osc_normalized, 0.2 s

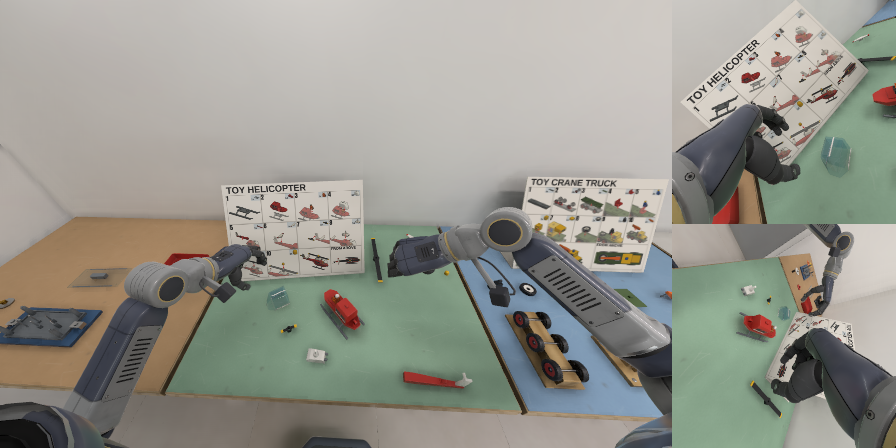R 462 -137 164, 42 8 -90, -19 98 0, 16, tips 15 25 124, 15 69 126, 7 43 74, -10 40 66, -21 39 60. L 483 243 113, 26 -14 -96, -91 29 -29, 57, tips 15 -11 124, 24 -83 125, 7 -83 126, -10 -40 66, -21 -39 60. Base. Camera 118 4 601, 77 4 -64, 5 -100 0

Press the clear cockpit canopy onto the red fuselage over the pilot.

[0.010, -0.099, 0.037, 0.003, -0.030, -0.063, 0.65, 0.000, 0.000, 0.000, 0.000, 0.000, 0.000, 0.000, 0.000, 0.000, 0.000, 0.000, 0.000, 0.000, 0.000, 0.000, -0.011, -0.035, -0.023, -0.116, 0.052, 0.173, -0.19, 0.000, 0.000, 0.000, 0.000, 0.000, 0.000, 0.000, 0.000, 0.000, 0.000, 0.000, 0.000, 0.000, 0.000, 0.000, 0.000, 0.000, 0.000]
